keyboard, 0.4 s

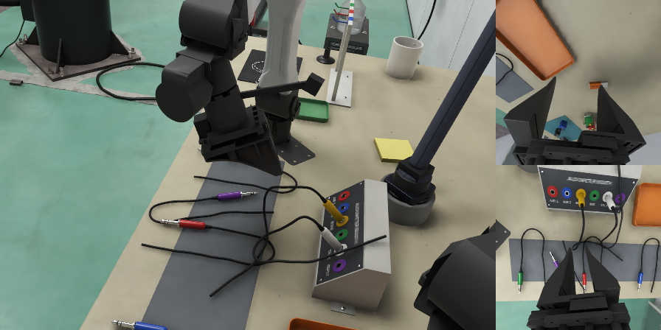R 84 445 589, 39 91 -14, 4 -16 -99, 24. L 200 453 188, 0 100 -2, 60 -1 -80, 75. Camera 582, 6 61 79, 100 -9 0

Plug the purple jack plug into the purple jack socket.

R> a78 f19 w45 k3 q6 l1
